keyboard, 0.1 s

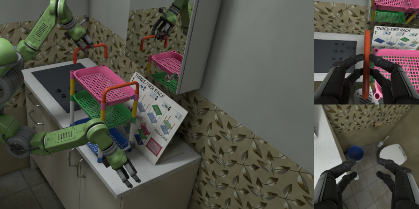R 44 1002 999, 61 79 -7, 23 -26 -94, 49, tips 19 -32 146, 18 33 147, -18 32 147, -18 -33 147. L -229 727 1542, 47 82 32, 62 -5 -79, 7, tips 19 11 145, 18 -11 145, -18 -4 145, -18 4 145. Base. Camera 1142, 8 54 84, 99 -14 0

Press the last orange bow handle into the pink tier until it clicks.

L> r1 s19 x7 thumb 0 1 2
